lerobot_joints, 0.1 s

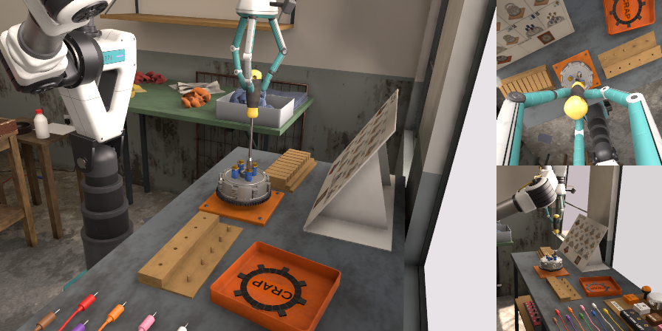R joints 123 28 -82 102 121 -103 -141, 508 -31 304, -2 2 -100, -76 -65 0, 26, tips 0 -22 199, 14 7 196, -17 10 199. Torso joints 297. Base. Camera 848 -803 482, -37 84 -40, 91 42 4
{"j1.pos": 122.8, "j2.pos": 27.7, "j3.pos": -82.5, "j4.pos": 102.0, "j5.pos": 120.6, "j6.pos": -103.0, "j7.pos": -140.6, "grip.pos": 15, "thumb_x.pos": 0.0, "thumb_y.pos": -22.4, "thumb_z.pos": 198.6, "index_x.pos": 13.7, "index_y.pos": 7.1, "index_z.pos": 196.4, "middle_x.pos": -17.5, "middle_y.pos": 9.8, "middle_z.pos": 199.2, "t1.pos": 297.3, "forward.pos": 0.0, "left.pos": 0.0, "turn_left.pos": 0.0}

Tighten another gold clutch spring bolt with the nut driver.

{"j1.pos": 125.7, "j2.pos": 28.2, "j3.pos": -86.5, "j4.pos": 102.9, "j5.pos": 122.1, "j6.pos": -99.5, "j7.pos": -121.4, "grip.pos": 6, "thumb_x.pos": -1.0, "thumb_y.pos": -1.4, "thumb_z.pos": 192.6, "index_x.pos": 6.5, "index_y.pos": -0.6, "index_z.pos": 192.8, "middle_x.pos": 5.4, "middle_y.pos": -13.2, "middle_z.pos": 187.4, "t1.pos": 297.3, "forward.pos": 0.0, "left.pos": -0.2, "turn_left.pos": 0.0}
